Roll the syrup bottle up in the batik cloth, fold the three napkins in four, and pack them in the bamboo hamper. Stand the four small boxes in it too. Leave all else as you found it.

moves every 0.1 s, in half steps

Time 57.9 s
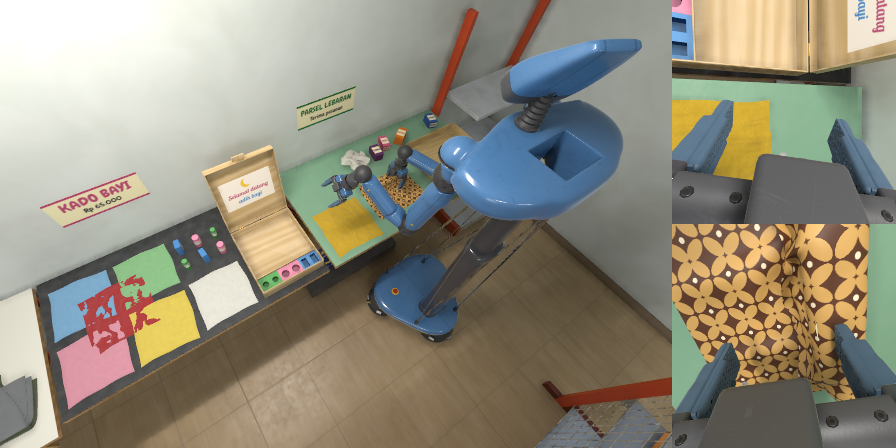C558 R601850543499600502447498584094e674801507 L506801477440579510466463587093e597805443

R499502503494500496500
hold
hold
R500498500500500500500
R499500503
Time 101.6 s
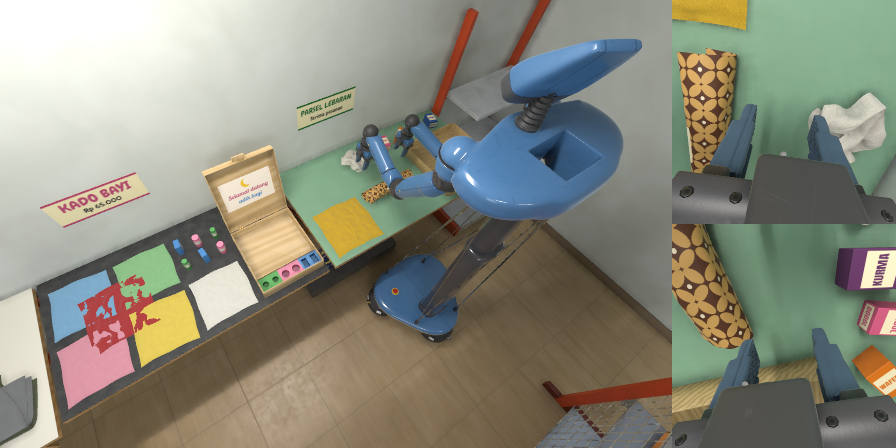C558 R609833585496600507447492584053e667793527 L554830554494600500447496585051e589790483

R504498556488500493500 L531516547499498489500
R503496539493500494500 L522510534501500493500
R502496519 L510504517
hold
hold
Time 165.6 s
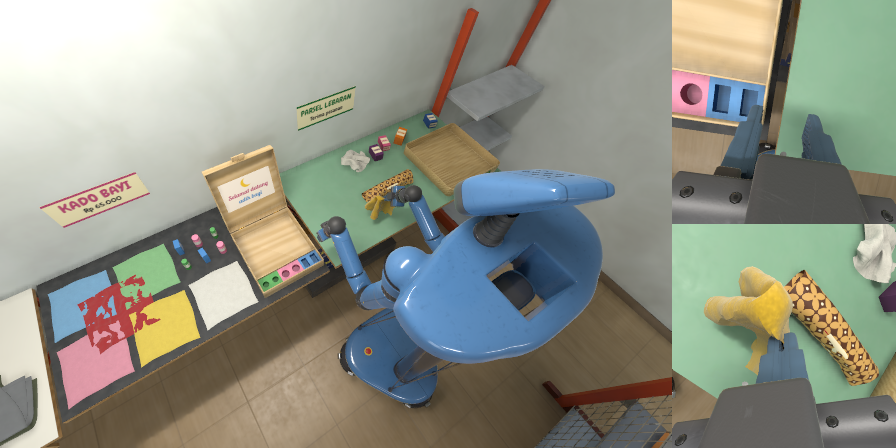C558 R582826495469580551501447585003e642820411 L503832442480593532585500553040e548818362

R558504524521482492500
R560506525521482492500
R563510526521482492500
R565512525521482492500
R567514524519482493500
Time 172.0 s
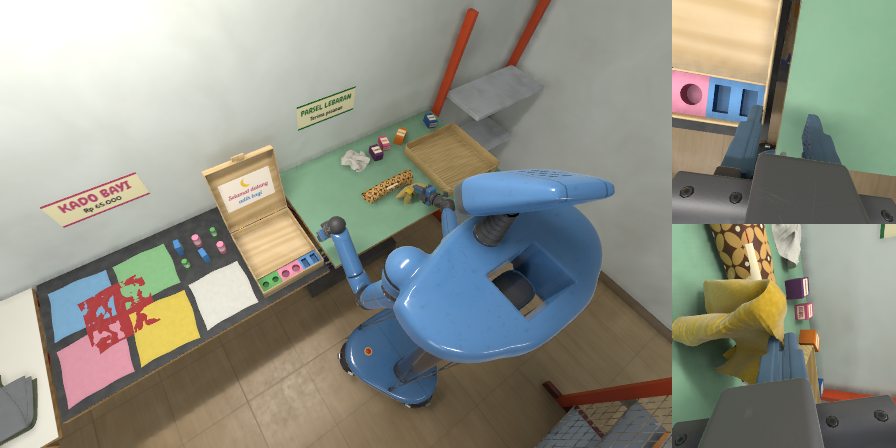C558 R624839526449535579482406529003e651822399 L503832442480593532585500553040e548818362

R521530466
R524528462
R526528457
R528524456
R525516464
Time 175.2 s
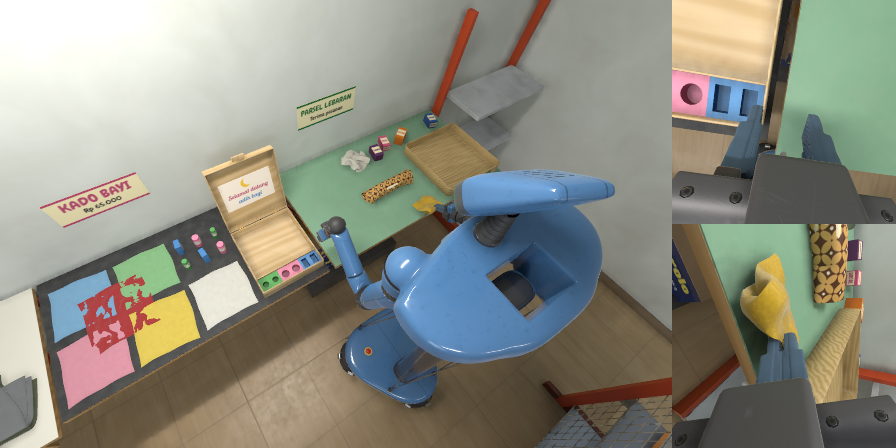C558 R655855506454552572472414544003e647821391 L503832442480593532585500553040e548818362

R510548493491500495500
R505546497493500494500
R503538501496500495500
R498526501496500497500
R496516502
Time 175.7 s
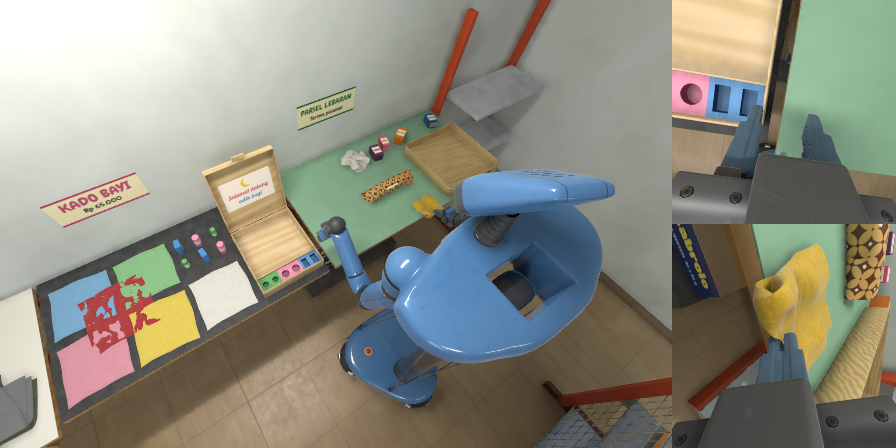C558 R656866505456557569469418548003e648821393 L503832442480593532585500553040e548818362

hold
R500502500
hold
hold
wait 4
R501500502500500500527
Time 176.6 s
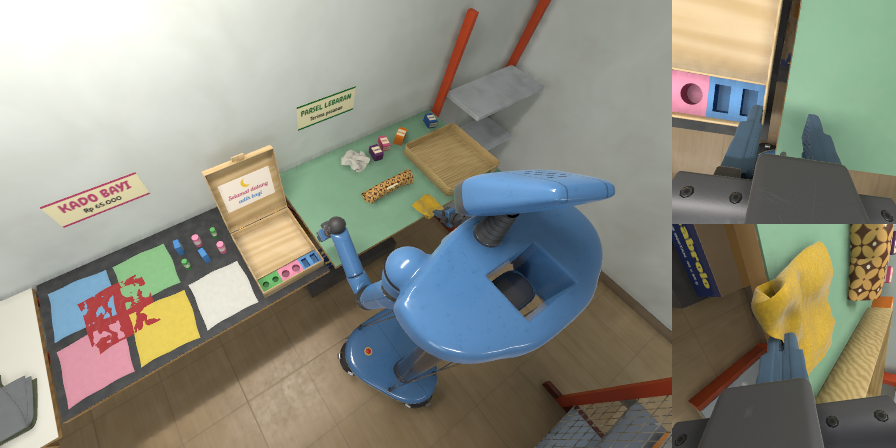C558 R656867505456558569469418549003e648821393 L503832442480593532585500553040e548818362

hold
hold
hold
hold
hold
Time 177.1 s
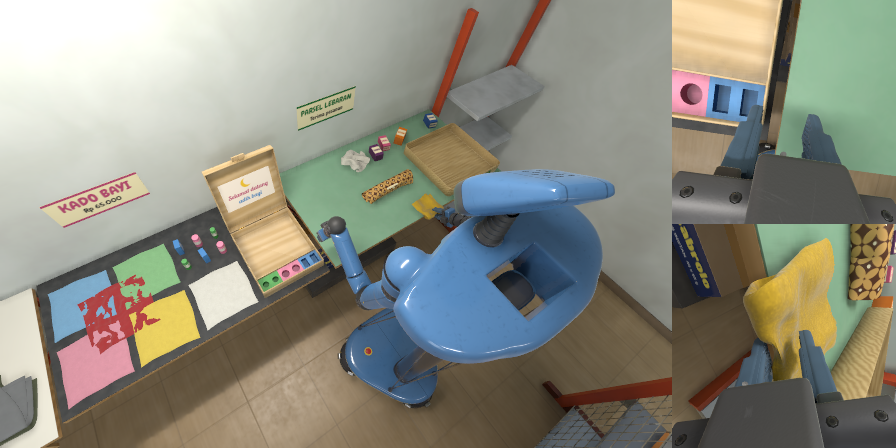C558 R656867505456558569469418549030e648821393 L503832442480593532585500553040e548818362

hold
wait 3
R503500492496500497500
R508500485491500495500
R514496478489500494500
R517492474487500491500
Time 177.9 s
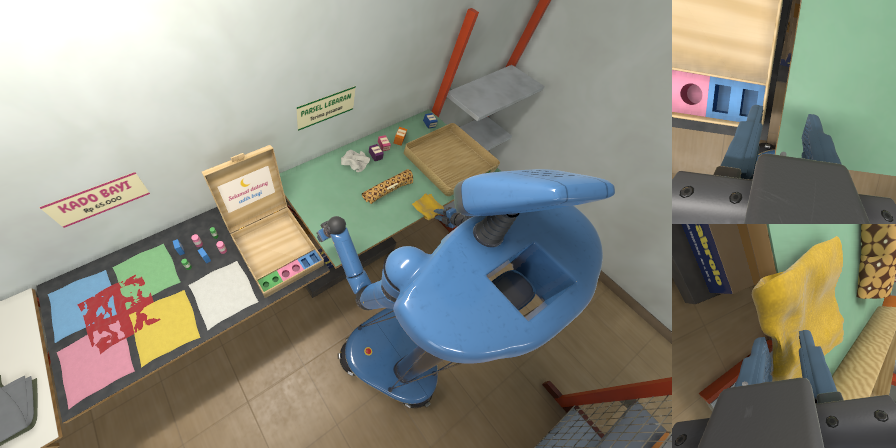C558 R659867502459564565466423554030e648821392 L503832442480593532585500553040e548818362

R514488478484500490500
R508482483482500491500
R502468490481502491500
R497456495481504491500
R491448495480508496500
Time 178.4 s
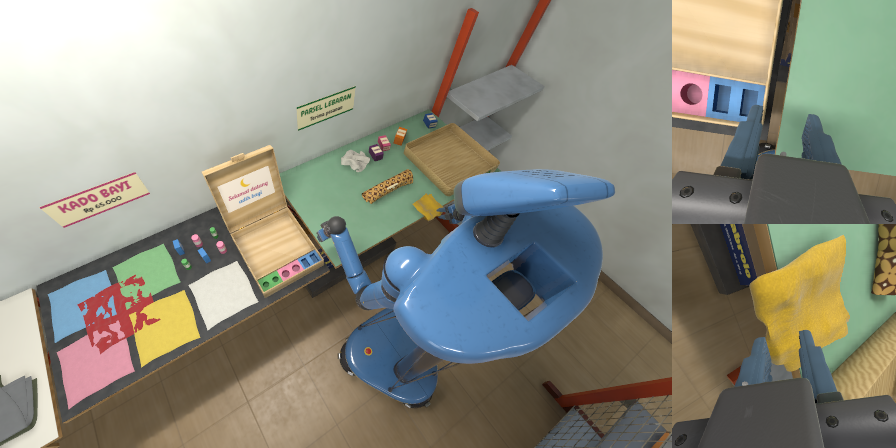C558 R660859498466577554462436567030e648821393 L503832442480593532585500553040e548818362

R480442496483512501500
R459434497483518506500
R437432497482522509500
R426440497483524510500
R424450498484524512500
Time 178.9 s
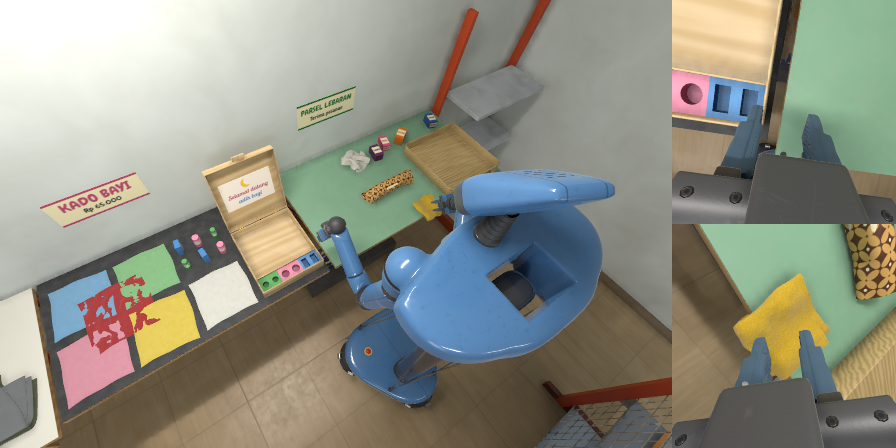C558 R647843497470583547478446581030e650821396 L503832442480593532585500553040e548818362

R427462499485526511500
R431470499488526512500
R431476499489526514500
R432478501489528514500
R432480501489528514500
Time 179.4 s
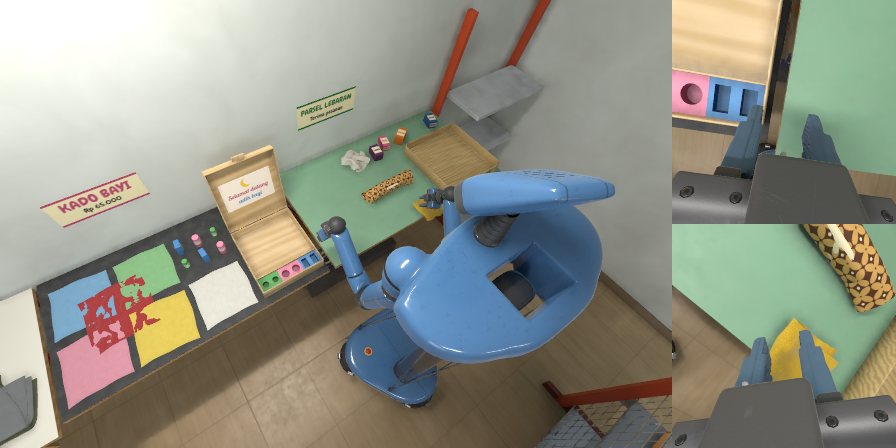C558 R626834497473585544508456589030e651821401 L503832442480593532585500553040e548818362

R431482499489526514500
R432484501489526514500
R433488503489526514500
R434488505488526512500
R435488506488528512500
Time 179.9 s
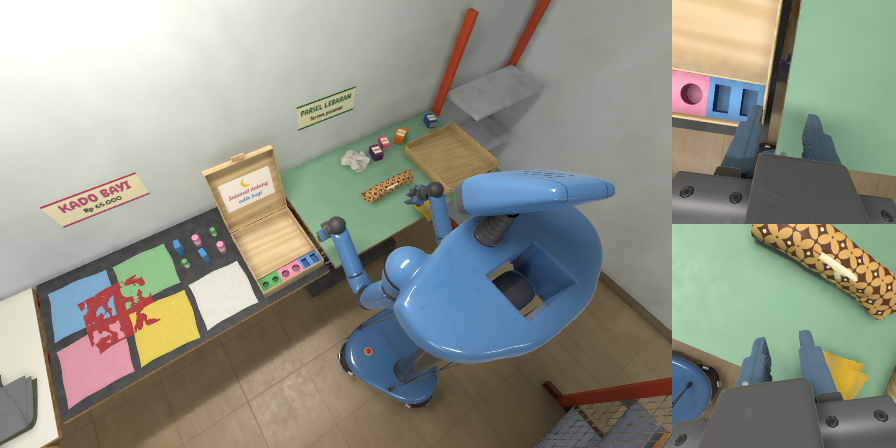C558 R609831498473586543533467588030e648821408 L503832442480593532585500553040e548818362

R438492509489528514500
R439494511491526513504
R438492514490526511500
R438492514490528511506
R440492517490528511500
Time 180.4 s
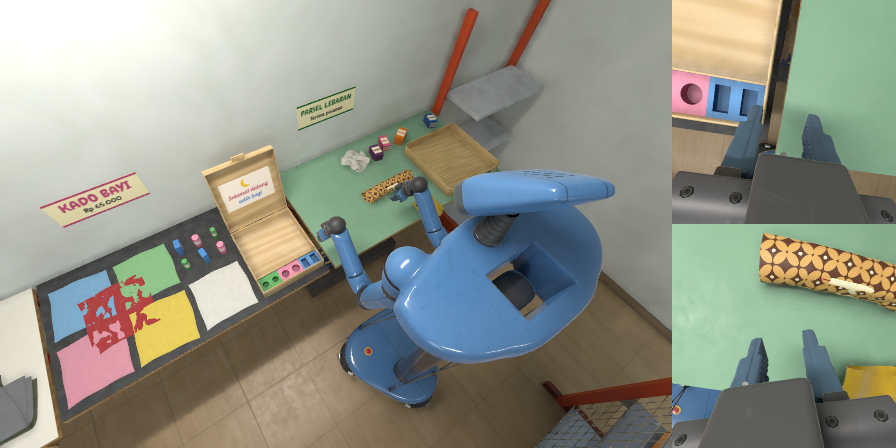C558 R590829502475588541561482577036e640819418 L503832442480593532585500553040e548818362

R438494518490528511500
R439494520490528511500
R441496521490526511503
R446496521490526511500
R449496519492524511500
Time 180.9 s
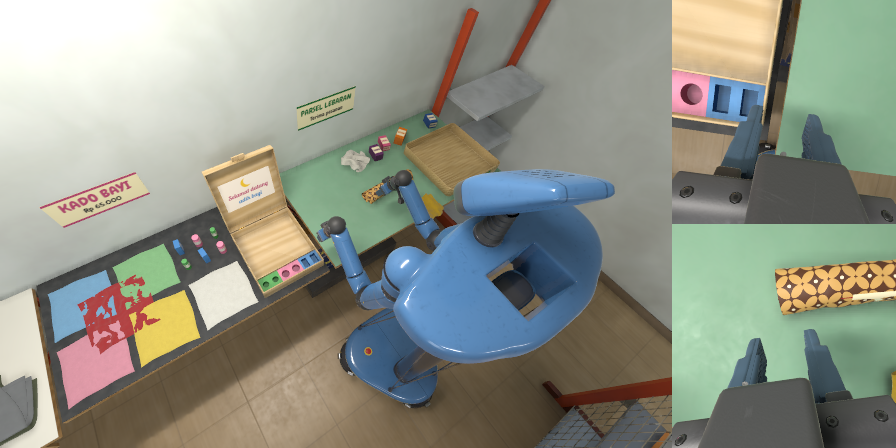C558 R574828508476589539580495560039e630814428 L503832442480593532585500553040e548818362

R461498516493518508500
R475500512494512507500
R487498506
hold
R500498500500500500500
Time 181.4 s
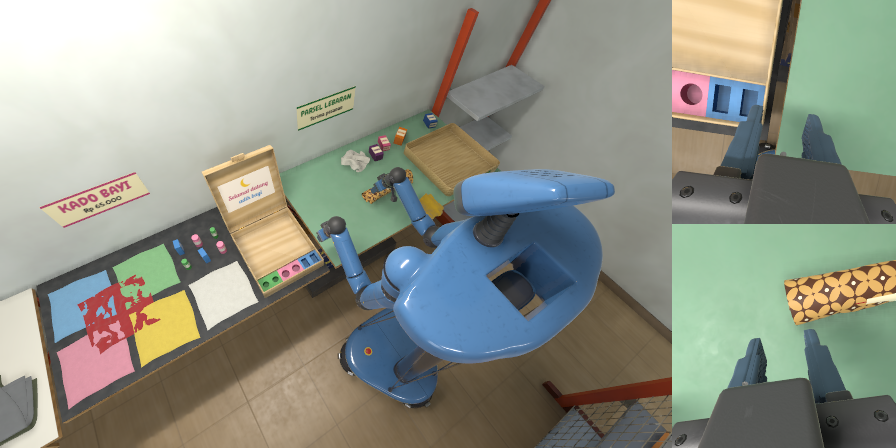C558 R569827510475589538584501554039e626812432 L503832442480593532585500553040e548818362

hold
hold
B503498500
B507496500
L501500502498500501500 B512493500
B517490500
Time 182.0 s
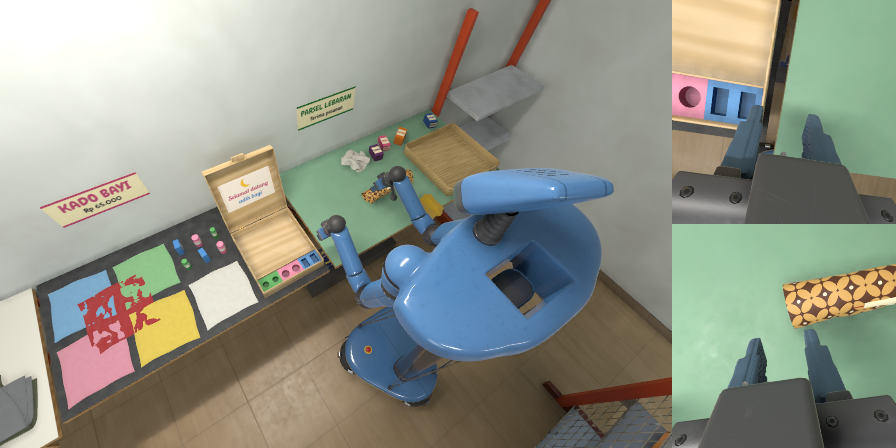C558 R569827513476589538584500554039e626812435 L503832444480593532585500553040e548818365

B522487500
R500504504500500500500 B525485500
B528483500
B531482501
B533481501
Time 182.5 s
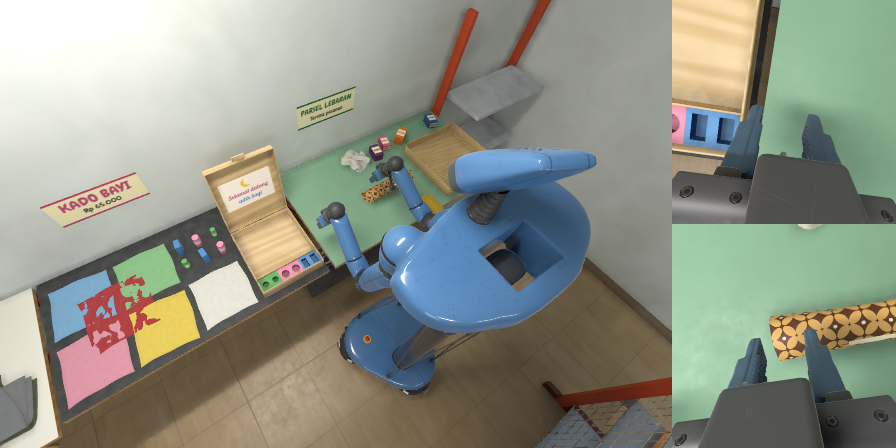C558 R568828530476589538584500554039e626812451 L502832461480593532585500553040e548818382

B534480500
B534479500
B534480500
B534481500
B532481500
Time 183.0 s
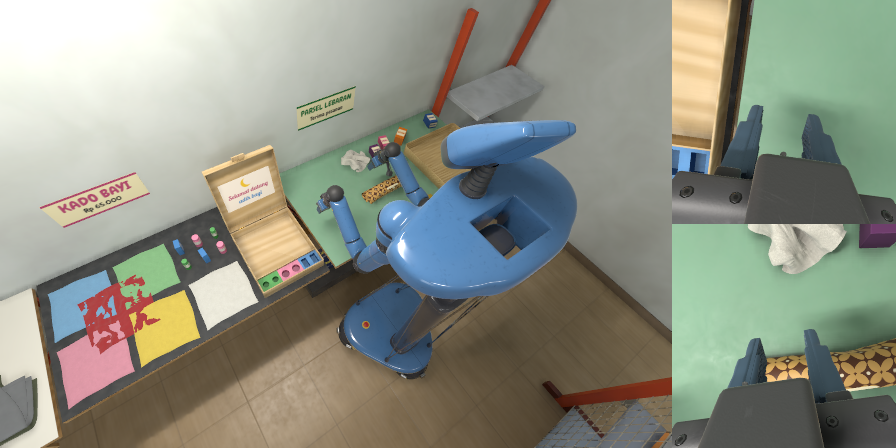C558 R567828552475589538584500554039e625812473 L502832483480593532585500553040e547818404

B529483501
B526485501
B522487500
B518489500
B514492500
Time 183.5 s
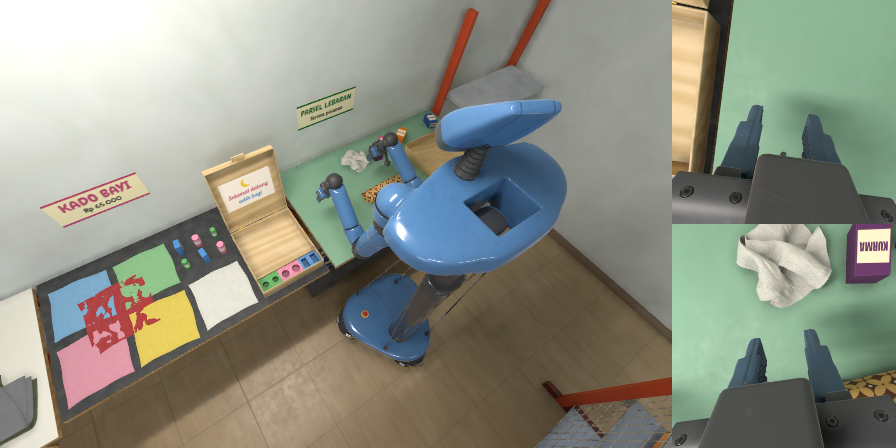C558 R566828568476589538584500554039e624812489 L501833499480593531584500554040e546818420

B509495500
hold
R500496496
hold
hold
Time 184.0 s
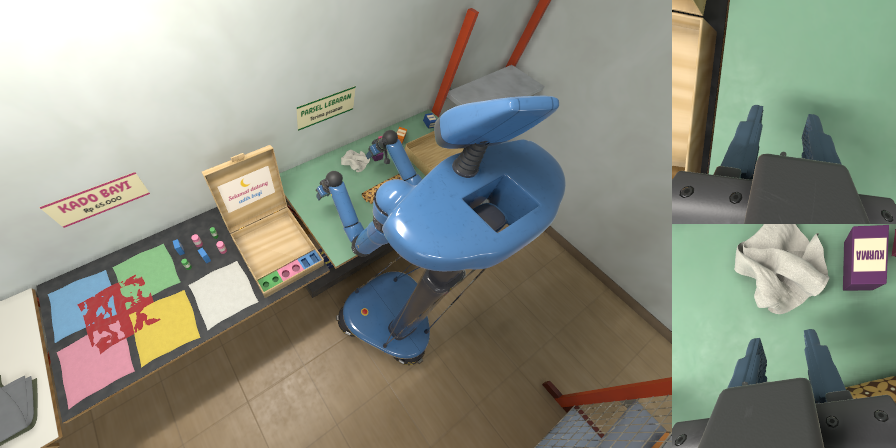C558 R566828570475589538584500554039e624812491 L501833501480593531584500554040e546818422

hold
hold
hold
hold
hold
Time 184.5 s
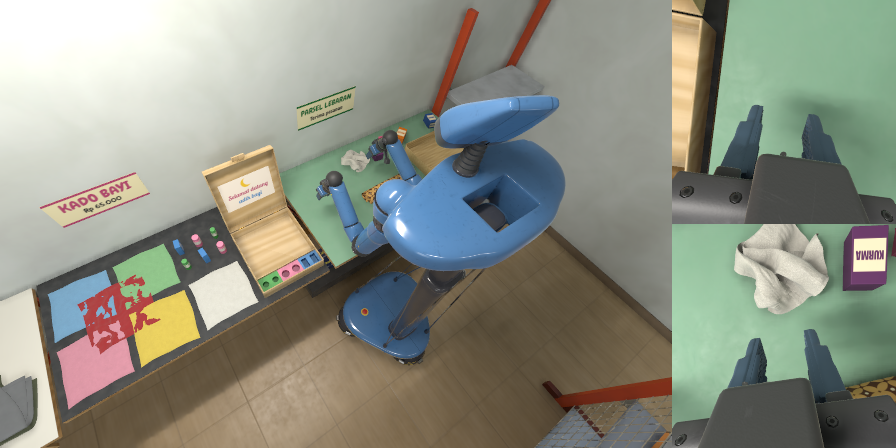C558 R566828570475589538584500554039e624812491 L501833502480593531584500554040e546818422

R485506505503500501500
R467516513504500503500
R447526523504500503500
R435536531506502504500
R429540533510502507500
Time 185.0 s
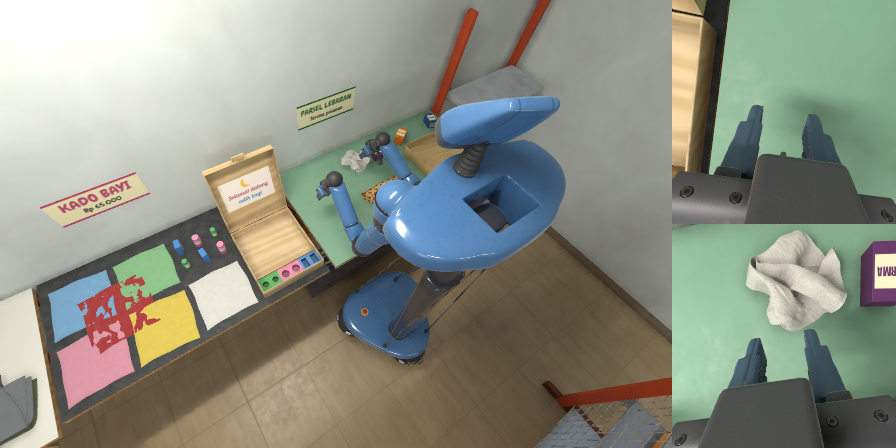C558 R556833575474588541584500554039e619809494 L501832501480593532584500554040e546818422

R431542532510500507500
R437542530510500507500
R445542528510500507500
R455544526509500505500
R463544524506500504500
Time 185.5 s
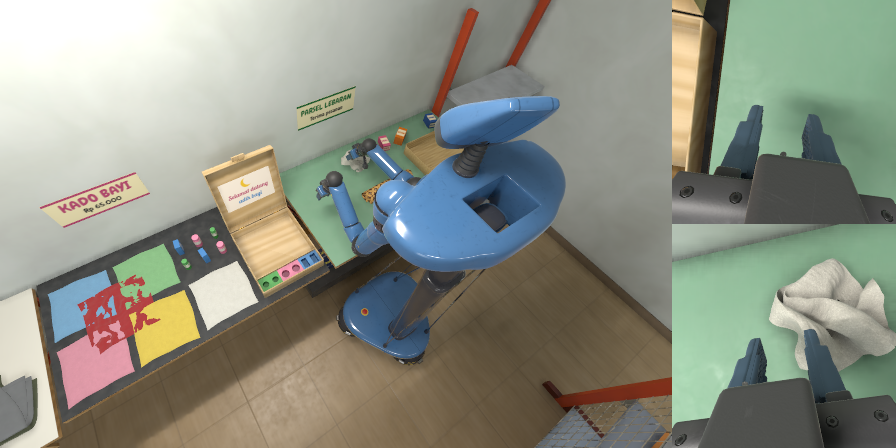C558 R540845583470582548585500553039e612804497 L501832501480593532584500554040e546818422

R468544522504500503500
R472542520504500503500
R477540517504500503500
R484538512
R490530507503500501500
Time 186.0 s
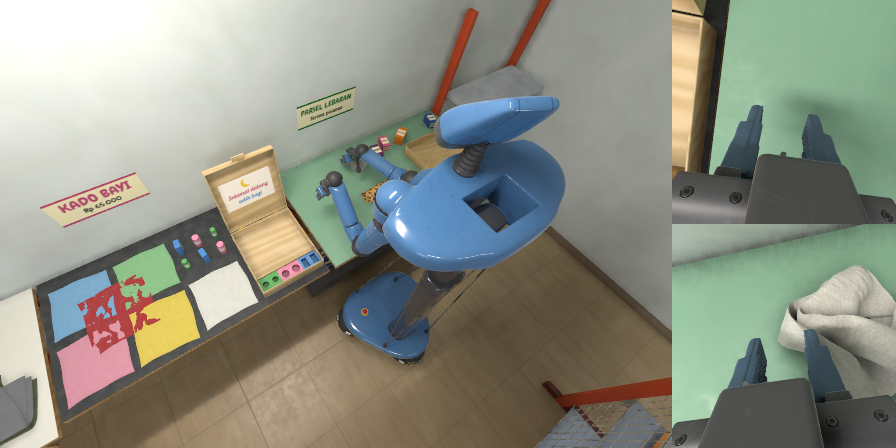C558 R532857588468581550585500553039e606798502 L501832501480593532584500554040e546818422

R494518505
R499508503
hold
hold
R500500500
hold
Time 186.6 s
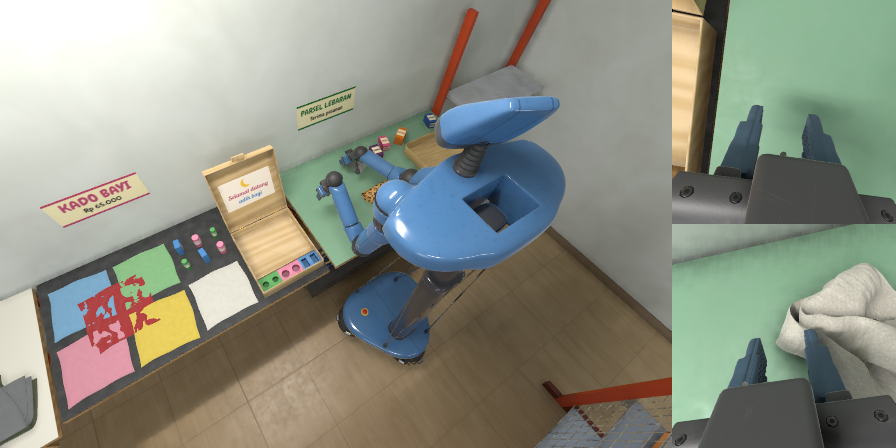C558 R532860589468580551585500553039e605797503 L501832501480593532584500554040e546818422

hold
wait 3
R501498502
hold
R500500500
hold
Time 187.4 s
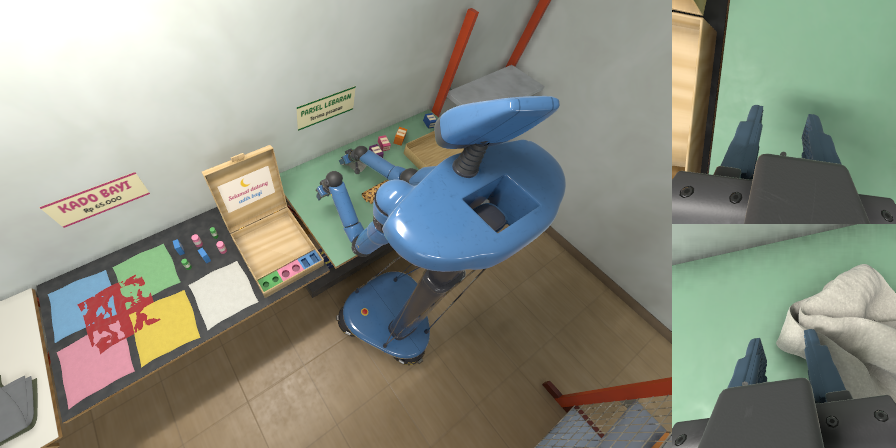C558 R532860589468580551585500553039e605797504 L501832501480593532584500554040e546818422

hold
hold
R499504503
R498510505
R495516509
R496520511
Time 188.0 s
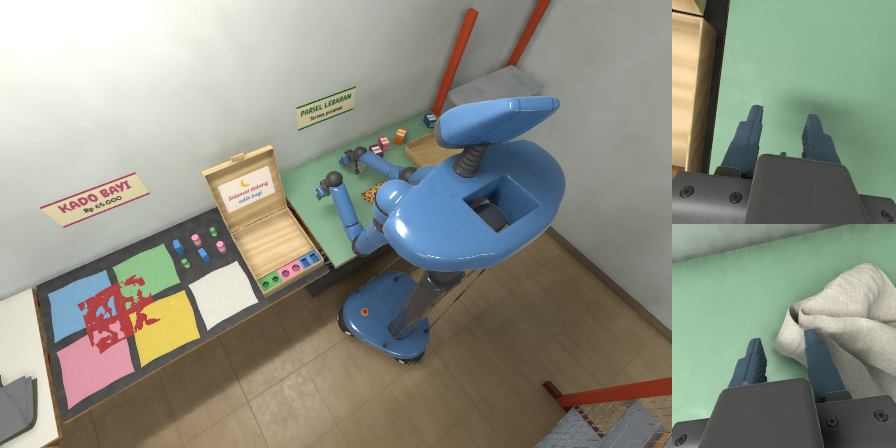C558 R531862590468580551585500553039e604794505 L501832501480593532584500554040e546818422

R494522511
R496522511
R497518508
R498512505
hold
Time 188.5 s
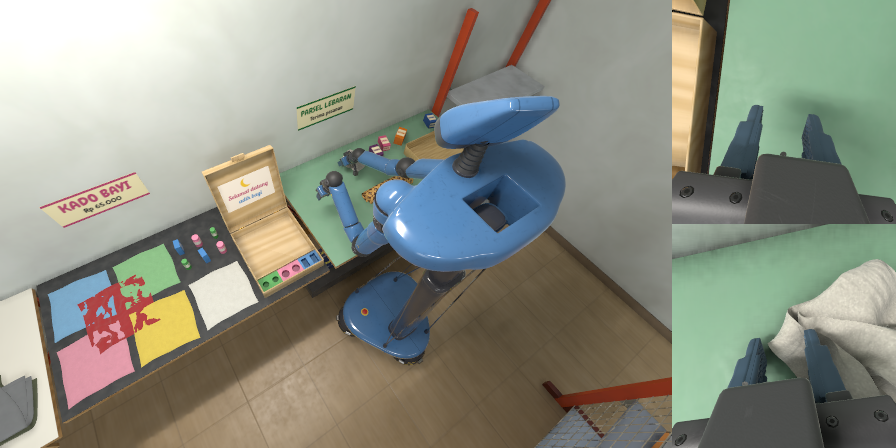C558 R530867593468580551585500553039e598785511 L501832501480593532584500554040e546818422

hold
hold
R500502500500500500492
R501502502500500500484
R506502504
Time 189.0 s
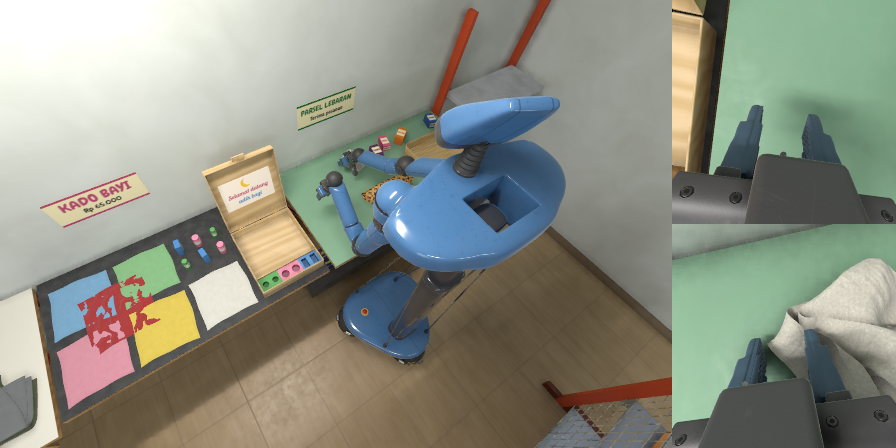C558 R530867593468580551585500553039e598784512 L501832501480593532584500554040e546818422

R509502505498500501476
R509502505
R506502504500500500491
R509502505500500500493
R509502505500498500495
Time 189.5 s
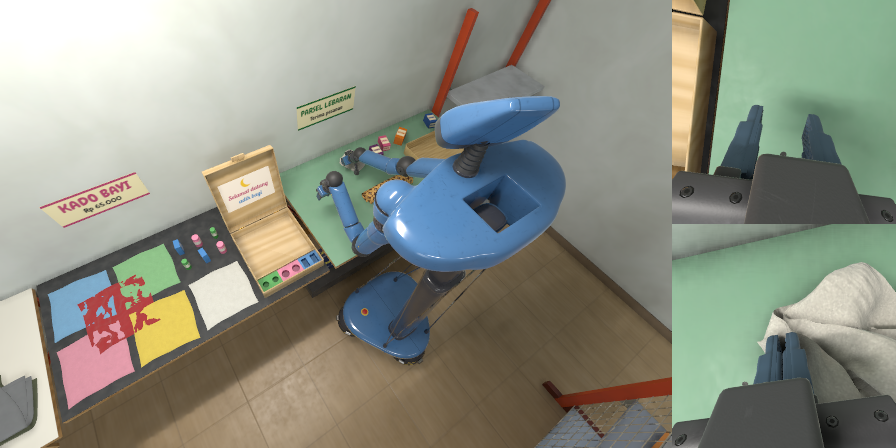C558 R532867595468580551585500553006e600786512 L501832501480593532584500554040e546818422

R509502505
R508502503500500500500
hold
R503502501
hold
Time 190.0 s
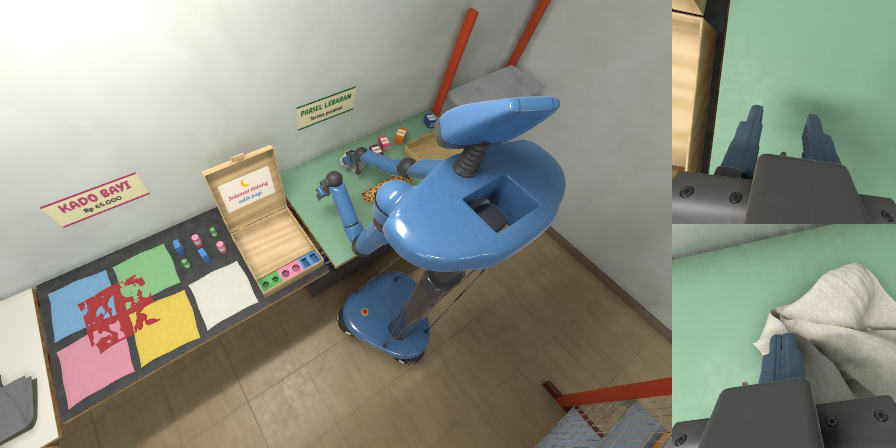C558 R533867595467580551584500554000e601787512 L501832501480593532584500554040e546818422

hold
hold
R503494501
R504490503503502501532
R501490502
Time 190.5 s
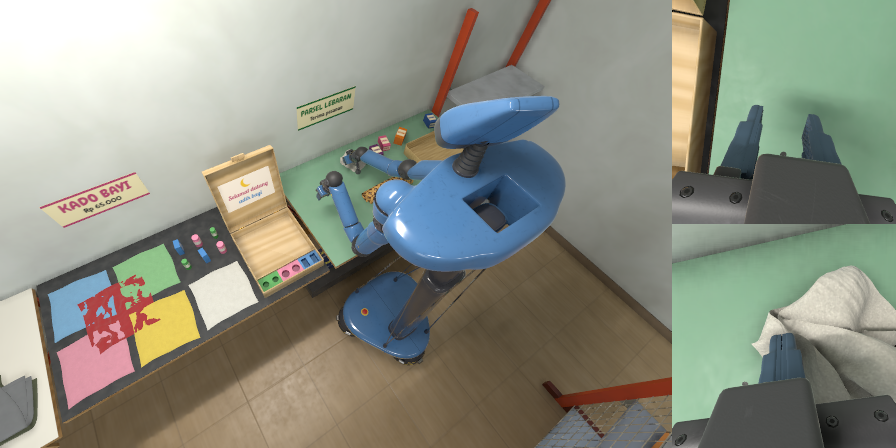C558 R534867596468579552585500553000e602789511 L501833501480593532584500554040e546818422

hold
hold
hold
hold
hold
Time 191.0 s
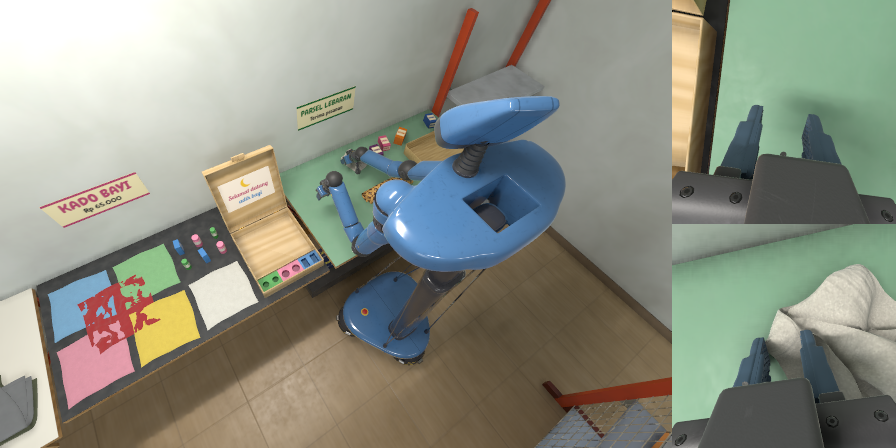C558 R533866596468579552585500553032e602790510 L501832501480593532584500554040e546818422

hold
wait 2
R500500500
R498506505501500502500
R495510509504500503500
R496506506
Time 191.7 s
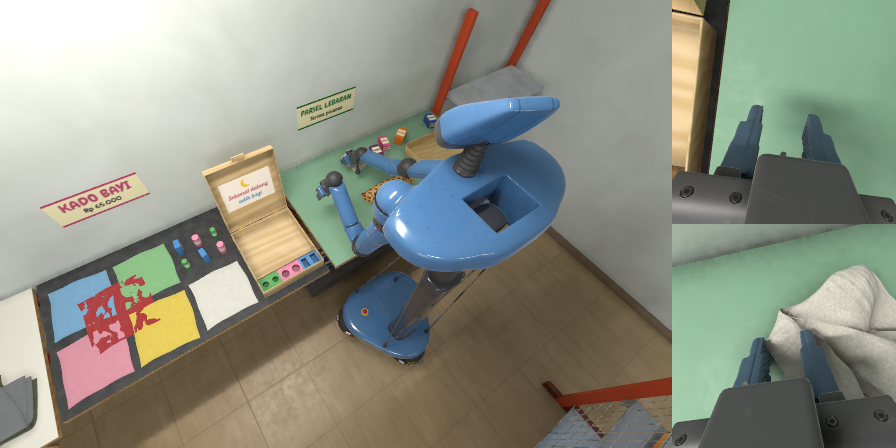C558 R533867597467578553585500553032e601787512 L501832501480593532584500554040e546818422

hold
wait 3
R502504499
hold
hold
hold
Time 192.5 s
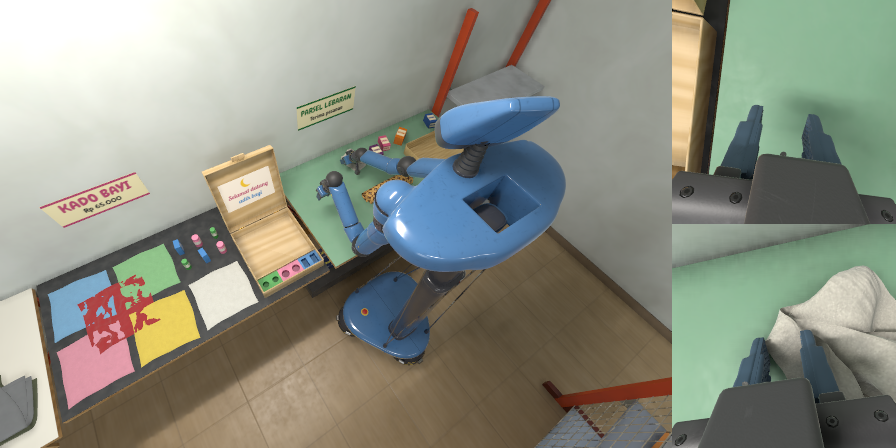C558 R533867597467578554585500553032e600786513 L501832501480593532584500554040e546818422

R500506500
R499506498498500501493
R501504497
hold
R502504499499500498504
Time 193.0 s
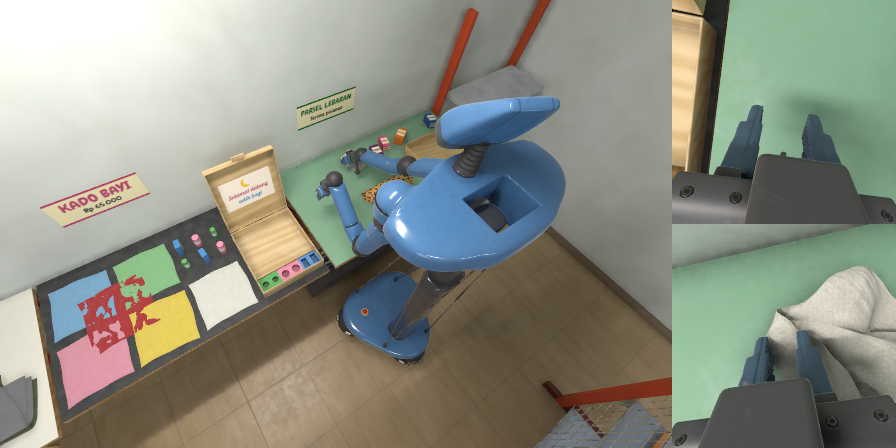C558 R533867597466578554585500553025e600785513 L501832501480593532584500554040e546818422

hold
hold
R499502498498500501497
hold
R502504499
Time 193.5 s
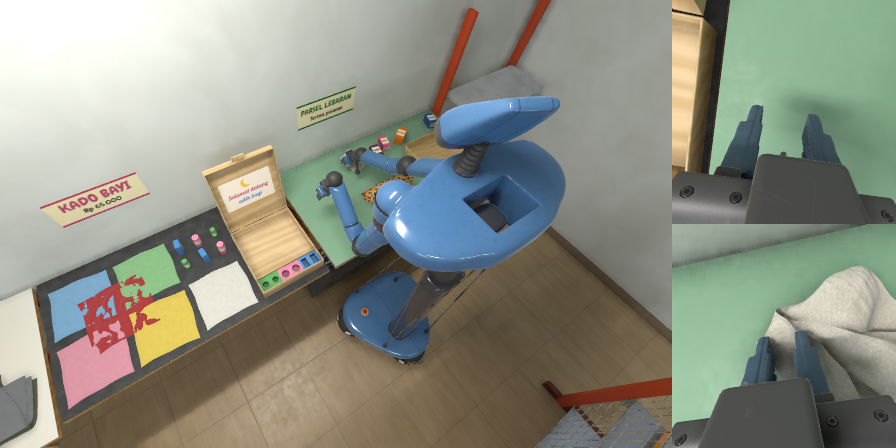C558 R533867597467578553585500553022e600785513 L501832501480593532584500554040e546818422

hold
R502504499500500500494
hold
R499502498
R499504498
R499504498498500501497
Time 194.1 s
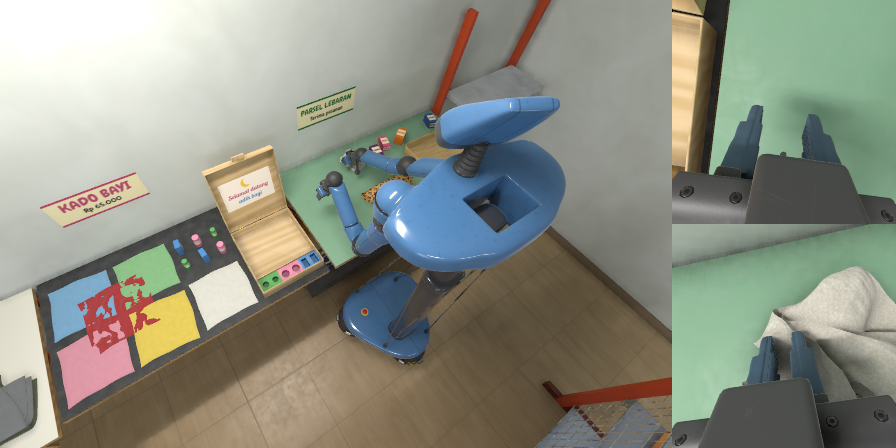C558 R533867597467578554585499553016e600785513 L501832501480593532584500554040e546818422

hold
R502504499498500501493
R502502499500500500493
R502502499500500500495
hold
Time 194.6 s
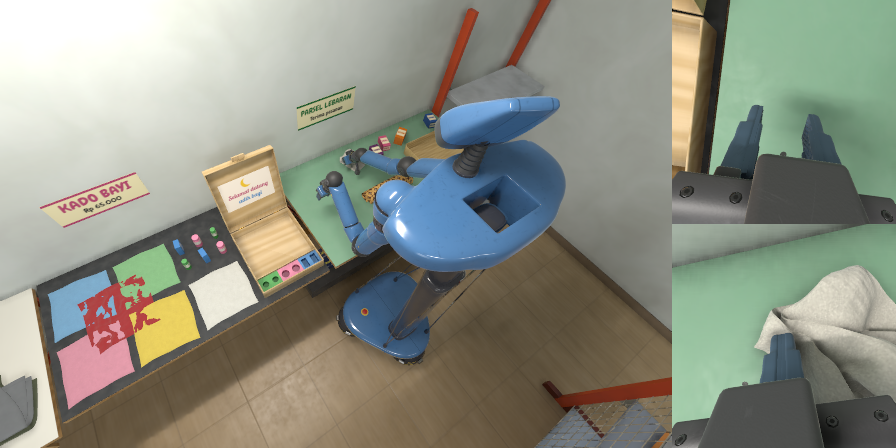C558 R533867597467578554585500553000e600786512 L501832501480593532584500554040e546818422

R500504500
hold
hold
hold
hold
R502502499
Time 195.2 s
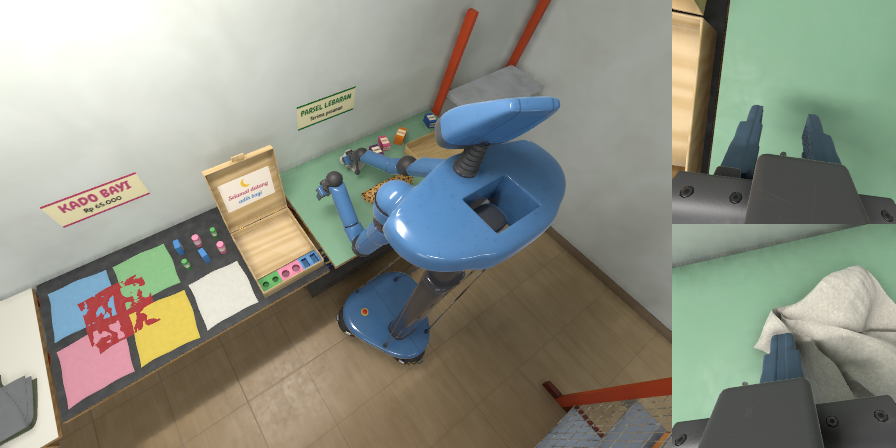C558 R533867597467578554585500553000e600785513 L501832501480593532584500554040e546818422

hold
hold
L495498485
L489498468
L483496450503500501500
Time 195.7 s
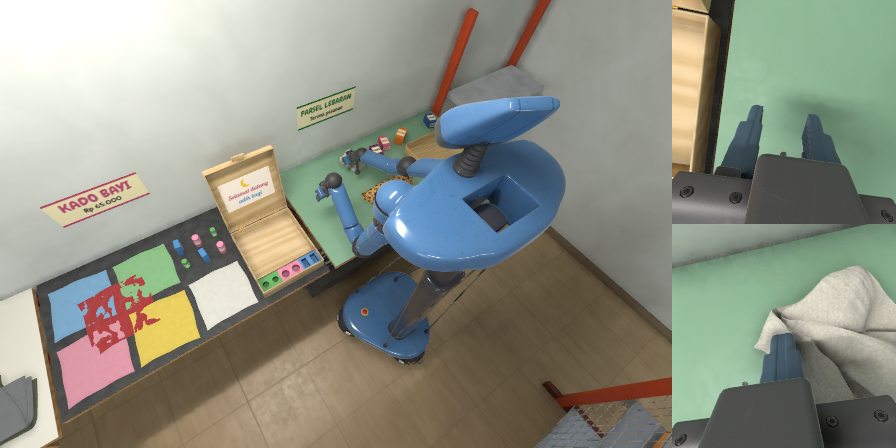C558 R533867597466578553585500553000e600786512 L500832499480593532584500554040e547819420

L477496436
L473494424504500503500
L471494419
L472494422503500501500
L476496430501500502500
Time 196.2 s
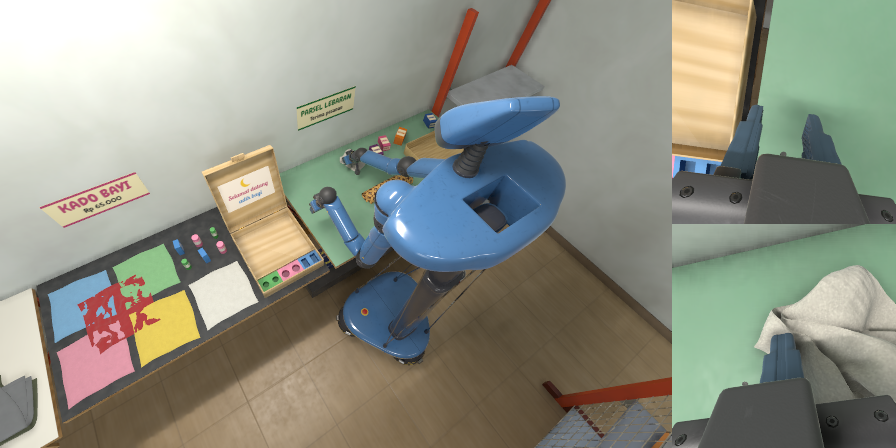C558 R533867597466578553585500553000e600786512 L493831480478591535585500553040e551821409

L481496445501500502500
L487498462501500502500
L493498481
hold
hold
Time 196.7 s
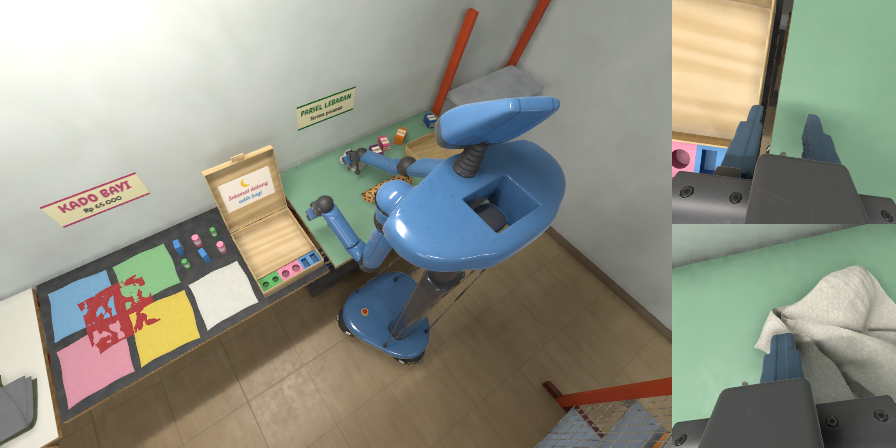C558 R533867597466578553585500553000e600786512 L489830469477591536585500553040e553821405

hold
hold
hold
L499500503
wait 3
R498502496
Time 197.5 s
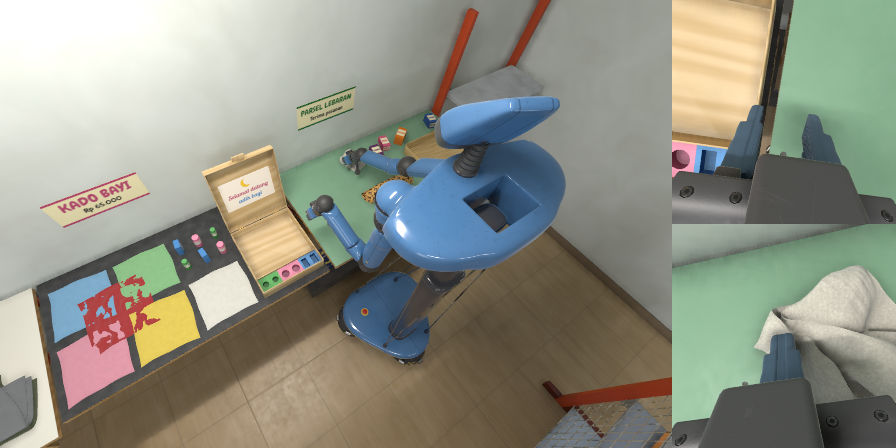C558 R533867597466578553585500553000e600786512 L489830469477591536585500553040e553821405

R492504488497500499500
R484504481
R477506471496500497500
R472506464496500495500
R470508459496498495500
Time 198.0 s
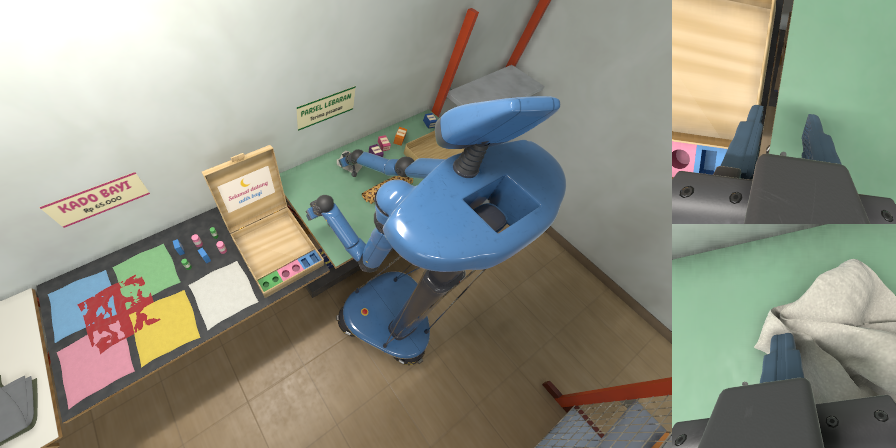C558 R528867592468579552585500553000e597785511 L489830469477591536585500553040e553821405

R471510456495498498500
R473512457495500498500
R474514455493500494500
R478516453490500493500
R478518448489500494500
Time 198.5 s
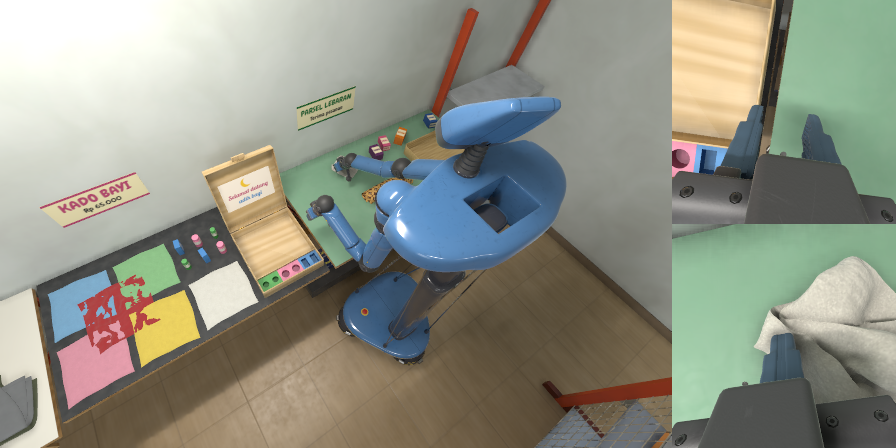C558 R520868580470582548585500553000e592783507 L490830469477591536585500553040e553821405

R481520445486500493500
R484522441485500492500
R486522442484500490500
R489524439484500490500
R494524445485500492500
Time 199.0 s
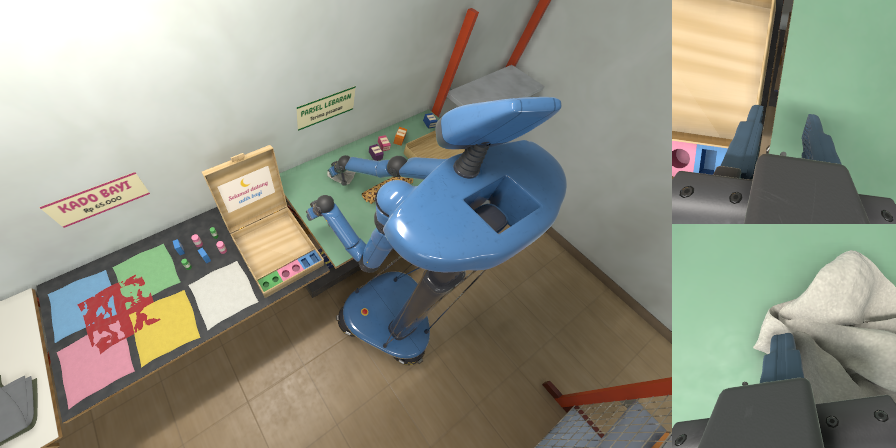C558 R514868567475588540585500553000e585777504 L490830469477591536585500553040e553821405

R499524456488500493500
R505522473
L497502504
hold
hold
Re496494502
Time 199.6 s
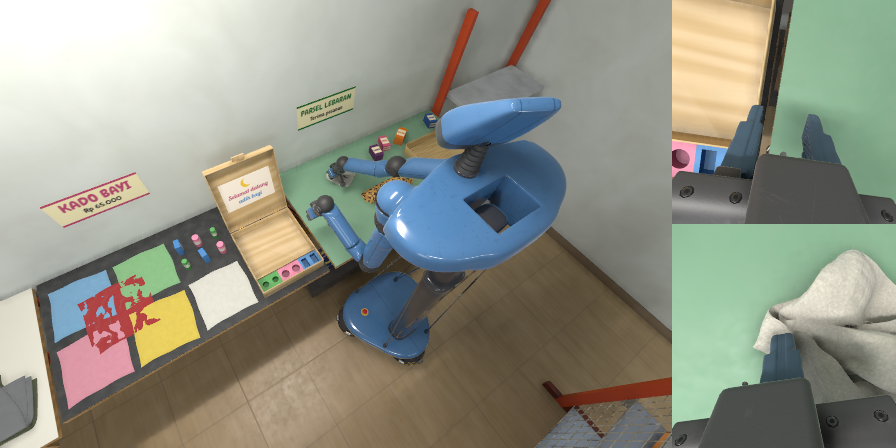C558 R513868564477590537585500553000e584776503 L490830469477591536585500553040e553821405

hold
hold
hold
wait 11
R509522478493500494500e524550480
R512522464490500493500e536574468
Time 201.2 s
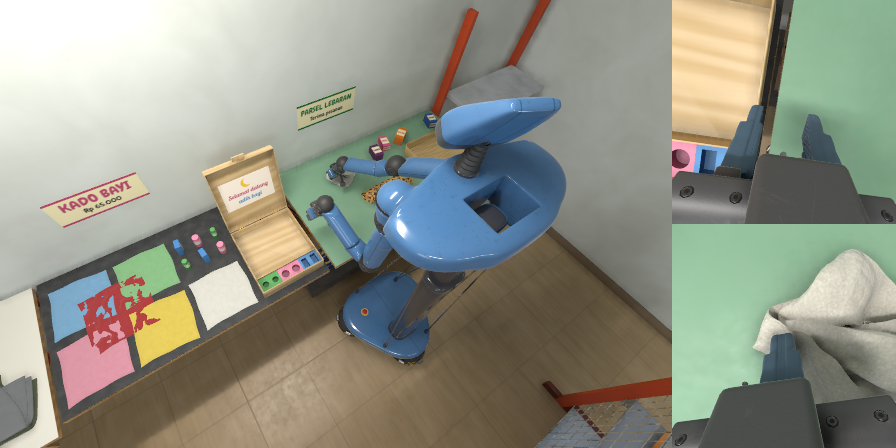C558 R513868564477590537585500553000e585778502 L490830469477591536585500553040e553821405

R515520456488498493500
R515518453488498493500
R513516461490500493500
R509516476
hold
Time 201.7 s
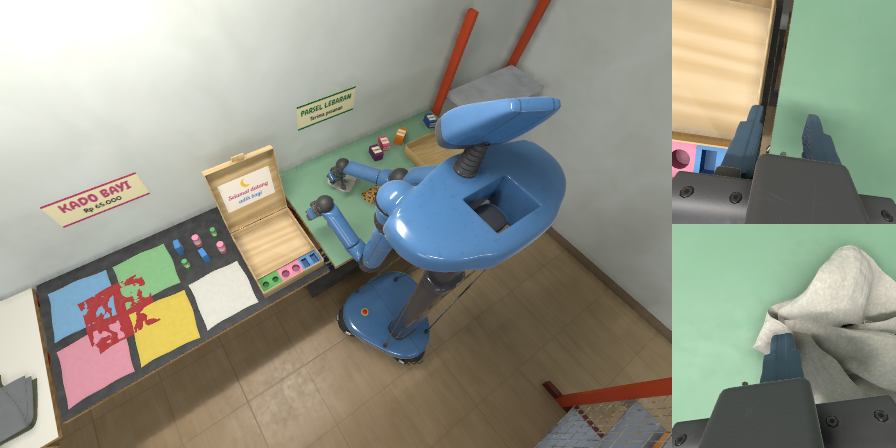C558 R515868554481593530584500554000e590789496 L489830469477591536585500553040e553821405

R506516495496500497500
R505516496
hold
hold
R505516487495500498500
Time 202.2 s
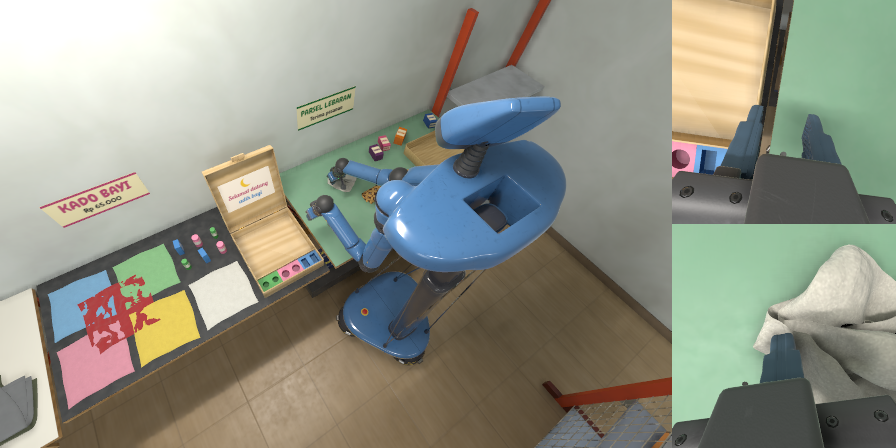C558 R515868554481594529584500554000e589788497 L489830469477591536585500553040e553821405

R505514478494500496500
R504514467490500493500
R503512459487500491500
R505512454487500491500
R505512454487500491500
